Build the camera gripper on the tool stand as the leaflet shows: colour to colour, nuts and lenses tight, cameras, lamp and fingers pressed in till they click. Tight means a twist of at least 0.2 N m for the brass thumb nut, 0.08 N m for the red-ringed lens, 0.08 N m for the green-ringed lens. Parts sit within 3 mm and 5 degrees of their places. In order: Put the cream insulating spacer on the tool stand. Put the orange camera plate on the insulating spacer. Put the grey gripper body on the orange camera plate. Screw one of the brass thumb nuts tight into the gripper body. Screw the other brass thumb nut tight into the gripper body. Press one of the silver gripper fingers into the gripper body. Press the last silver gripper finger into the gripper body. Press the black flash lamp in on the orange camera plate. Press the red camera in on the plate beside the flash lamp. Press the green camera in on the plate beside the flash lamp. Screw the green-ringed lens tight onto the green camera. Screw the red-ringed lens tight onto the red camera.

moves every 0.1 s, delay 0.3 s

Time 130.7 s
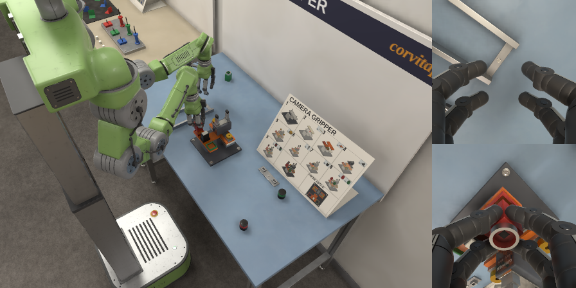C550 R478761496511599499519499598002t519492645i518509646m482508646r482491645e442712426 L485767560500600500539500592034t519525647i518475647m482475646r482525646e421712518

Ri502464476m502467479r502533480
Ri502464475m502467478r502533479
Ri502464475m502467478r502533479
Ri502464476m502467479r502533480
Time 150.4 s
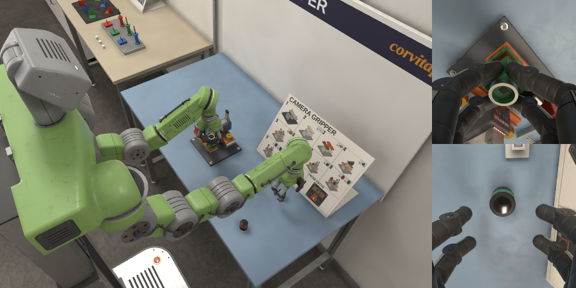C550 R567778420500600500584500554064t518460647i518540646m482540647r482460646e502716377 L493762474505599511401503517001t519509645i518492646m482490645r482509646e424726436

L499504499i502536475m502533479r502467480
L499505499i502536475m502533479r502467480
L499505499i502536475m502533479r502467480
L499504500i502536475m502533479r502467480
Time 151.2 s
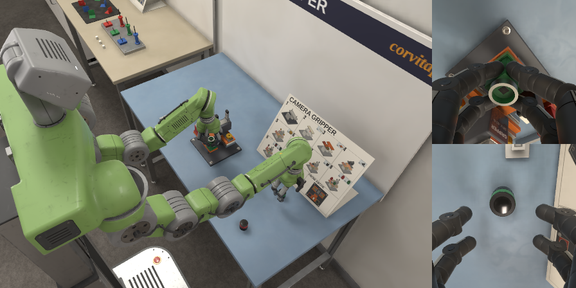C550 R567778420500600500584500554064t518460647i518540646m482540647r482460646e502716377 L493765474507599509401506515001t519509645i518492646m482490645r482509646e423729436

L498511500i502536476m502533479r502467481
L498513500i502536476m502533479r502467481
L499515500t500478487m500532479r500465477
L499500500
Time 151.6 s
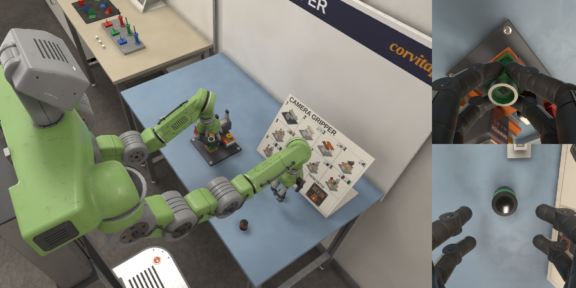C550 R566778420500600500584500554064t518460647i518540646m482540647r482460646e502716377 L493765474508599510401507515001t519509645i518492646m482490645r482509646e423730436

hold
L500500500500500500500
L499500500
hold
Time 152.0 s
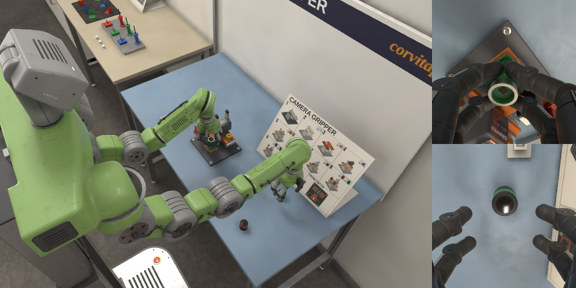C550 R566778420500600500584500554064t518460647i518540646m482540647r482460646e503716377 L493765474507599509401506515000t520509645i518492646m482491645r482509645e423730437

hold
L499499500
L499498499
hold
hold
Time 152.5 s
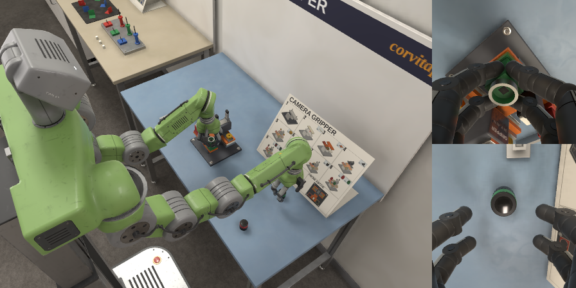C550 R566778420500600500584500554064t518460647i518540646m482540647r482460646e502716377 L493765474508599509401506515000t520508645i518492646m482490645r482509645e423730437

hold
R498506498t500506500i500494500m500494500r500506500 L499499500t499489495i500520490m500518492r500481491
R498513498t500511500i500489500m500489500r500511500 Lt500501500i500501500m500501500r500499500
R498516499t500512500i500488500m500488500r500512500 Li500499500m500499500r500501500
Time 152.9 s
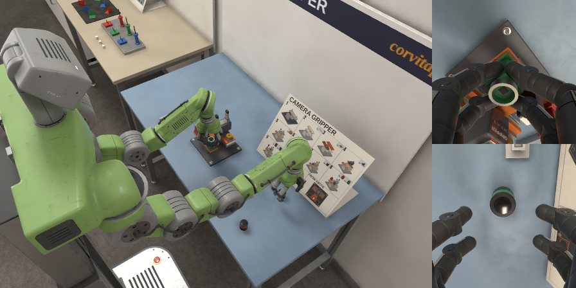C550 R566778420500600500584500554064t518460647i518540646m482540647r482460646e502717377 L493765474507599509401506515000t520508645i518492646m482490645r482509645e423730436

R499516499500500499500t500512500i500488500m500488500r500512500 L499499499t500501500i500499500r500501500
R498513500t500513500i500488500m500488500r500512500 L499495499t500501499i500499499m500499499r500501499
R498508499t500506500i500488500m500488500r500511500 L499490499t500502499i500498499m500498499r500502499
R499503499t500506500i500495500m500495500r500505500 L499483499t499507500i500491499m500494500r500507500
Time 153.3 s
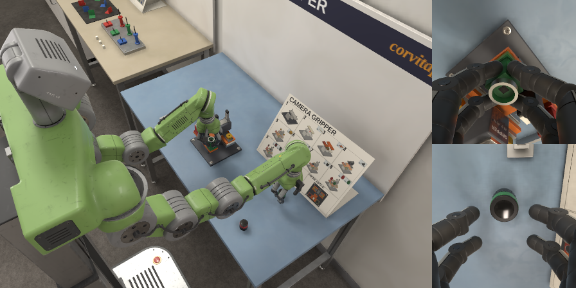C550 R566783420500600500584500554043t518472647i518530647m482530647r482470646e502718377 L493765474508599509401506515004t520511645i518490647m482488646r482511646e423730436

Rt500500499i500501500m500496500r500504500 L498478499t499509501i500490499m500493500r500508500
Rt500512496i500486495m500488495r500511496 L499481499t499505502i500493500m500496501r500506501
Rt500519492i500473489m500477489r500523490 L500488500500500501500i500498501m500498501r500502501
Rt500522491i500468486m500475487r500525488 L500494500
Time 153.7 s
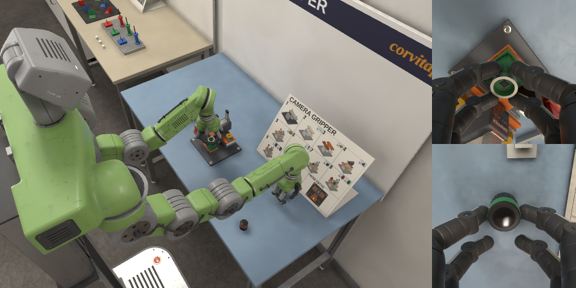C550 R566786420500600500584500554027t518479647i518523647m482519647r482481646e502719377 L493760474508599509401506515015t519516645i518485646m482484645r482516646e424726437

Rt500519492i500471487m500486493r500514493
Rt500518493i500473489m500490496r500510496
Rt500517494i500475491m500492498r500508497
R498498499t500515495i500477492m500494498r500506498 L498499500
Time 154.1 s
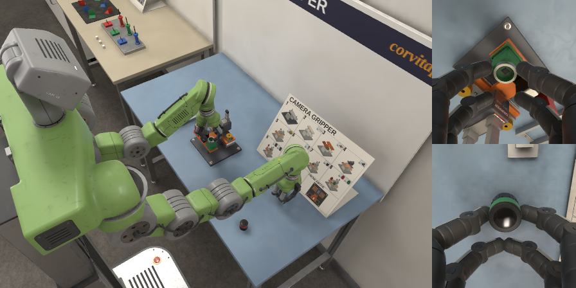C550 R566787420500600500584500554025t518481646i518522647m482505641r482494642e502719377 L493756474507599509401506515023t519519647i518480647m482481646r482519647e424724437

R498494500i500479493m500495498r500505498 L495498502500501500500
R497489501t501513495i500481493m500497498r500503498e501499501 L489497505500503500500e494494501
R489483506500498500500t501511496i500483494m500499499r500501499e500500501 L479496511499505501500e488490502
R480479513500495500500t500510497i500484495m500501500r500499500 L470495517499507502500
R471477521500493500500i500485495m500501501 L462495523499510503500
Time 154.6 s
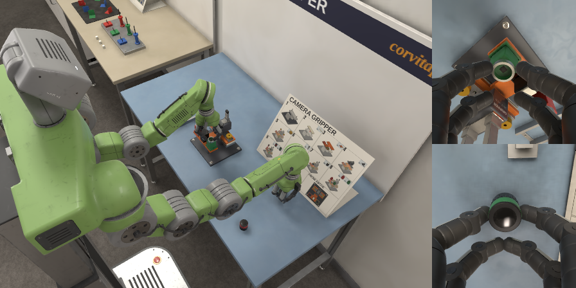C550 R566785420500600500584500554025t518481647i518522647m482505642r482493643e502719376 L492755475507599509401506516022t519519647i518481647m482481646r482519647e424724437

R464478526500491500500 L456497526498511503500
R462480528500490500500 L454499528498511503500
R461481528500490500500i500486495 L454502528498512503500
R461481529500490500500t500509497i500487496m500501500r500499501 L454506527498512503500
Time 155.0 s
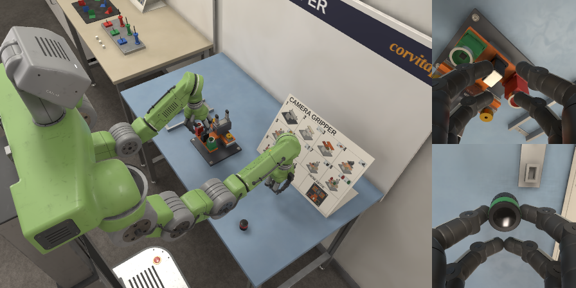C550 R557777427500600500579499561026t518480647i518522647m482507643r482492643e497720378 L478753483505600507404503528022t519519647i518481647m482481646r482519647e417720438

R461482529500490501500 L455508526498512503500e489502506
R461482528500490501500e493496509 L460509523499510503500e492505507
R461482528500490501500m500501500r500499500 L468508519499508503500
R461481528500490500500 L478507513499506502500
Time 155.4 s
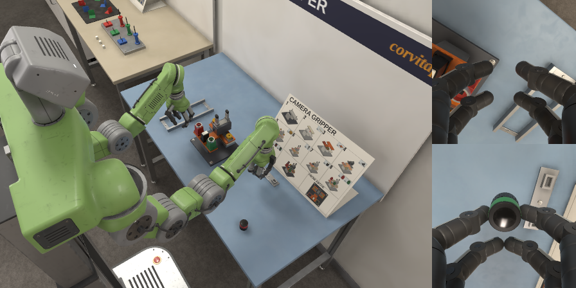C550 R540769440501600501569499572026t518480647i518522647m482508643r482491643e489722383 L458755495503600502410502544022t519519647i518481647m482481646r482519647e409718439

R462481528500490500500 L486504507500504501500
R462482527500490501500 L493501502
R462481528500490501500t500510497i500486496m500499500r500501500 L498499500
R461482527500490500500r500502499
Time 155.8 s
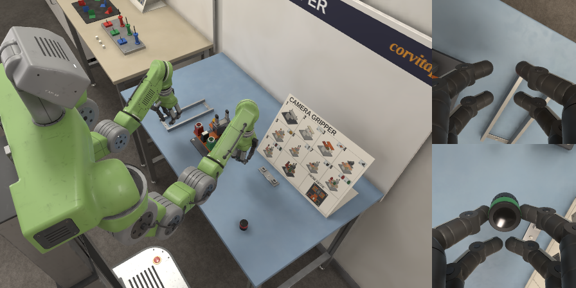C550 R521761454501600500556499583026t518480647i518522647m482509643r482490643e480719391 L446759503500600500416501555022t519519647i518481647m482481646r482519647e405719441

R462482527500490500500
R467487524500491500500r500501500
R472492520501493500500
R482499511501496500500t500508497i500487496m500501500r500498501
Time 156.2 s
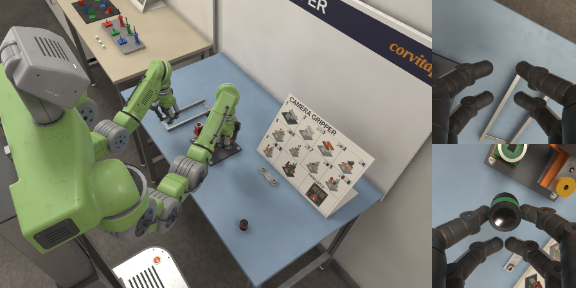C550 R507754465501600500545500589026t518481647i518522647m482508643r482491643e475714397 L445759503500600500416500555022t519519647i518481647m482481646r482519647e405719441

R492503504501498501500i500488496
R497504500m500502501r500497501
Rr500499500
Rt500509497i500487496m500499500r500501500
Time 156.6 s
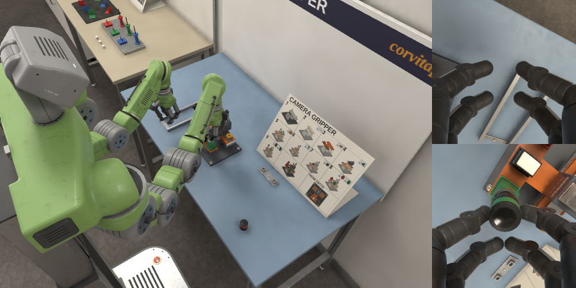C550 R496752472501600500536500593026t518480647i518522647m482508643r482491644e470711402 L445759503500600500416500555022t519519647i518481647m482481646r482519647e405719441

Ri500486495r500502499
hold
hold
Ri500487496
R500498497
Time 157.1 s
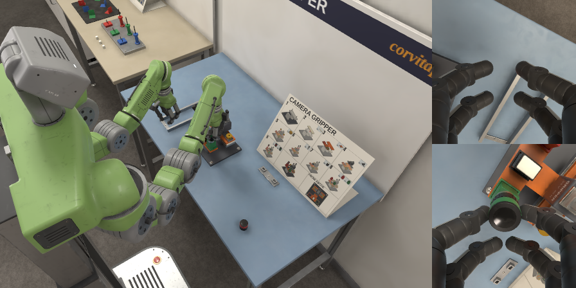C550 R496753473500600501536499593026t518480647i518522647m482509644r482491644e470711402 L445759503500600500416500555022t519519647i518481647m482481646r482519647e405719441

hold
R500499498
hold
hold
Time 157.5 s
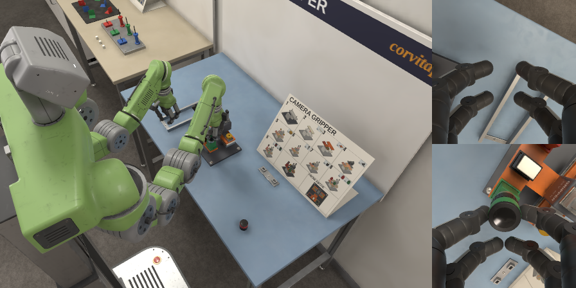C550 R496753472500600501536499593026t518480647i518522647m482508643r482491643e470711402 L445759503500600500416500555022t519519647i518481647m482481646r482519647e405719441

R501500499
R502501499499499500500
R501502499
R500503498
R499503498
R499503498
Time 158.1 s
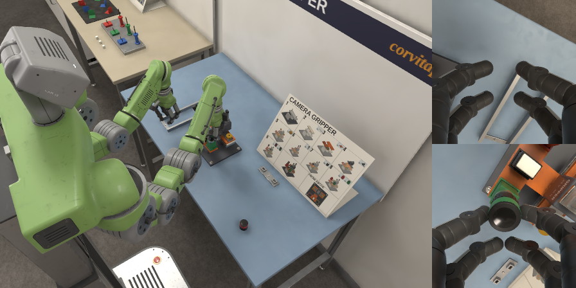C550 R497753473500600500536500593026t518480647i518522647m482508643r482491643e471711403 L445759503500600500416500555022t519519647i518481647m482481646r482519647e405719441

R500502498
hold
hold
R500501498502500499500t500507498i500490497
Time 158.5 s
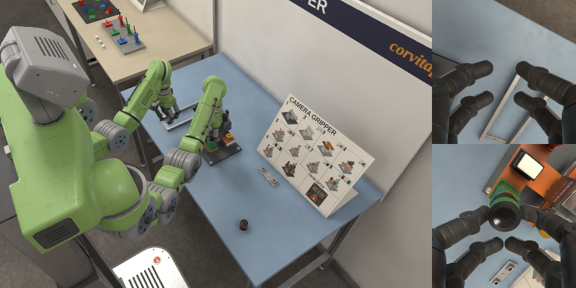C550 R497755473500600500535500594026t518480647i518522647m482508643r482491643e470712403 L445759503500600500416500555022t519519647i518481647m482481646r482519647e405719441

R500500498505500498500t500502499i500497499
R499501498506500497500t500499500i500501500m500501500r500499500
R501501497506500497500t500499500i500502500m500502500r500498500
R508502488t500499500i500502500m500503500r500497500
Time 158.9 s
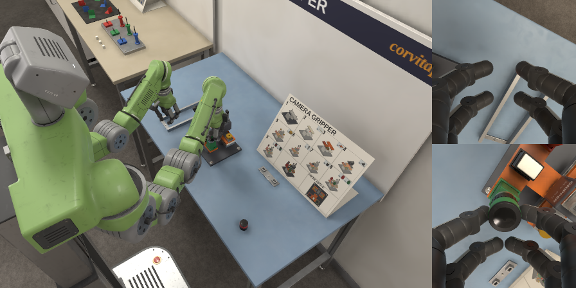C550 R497755473501600502535498594026t518480647i518522647m482508643r482491643e470714401 L445759503500600500416500555022t519519647i518481647m482481646r482519647e405719441

R515502481t500498500i500502500m500503500r500497500
R516499496t500497500i500502500m500504501r500496501
R510495517t500498500m500505501r500495501
R486495525i500499500m500508502r500493502
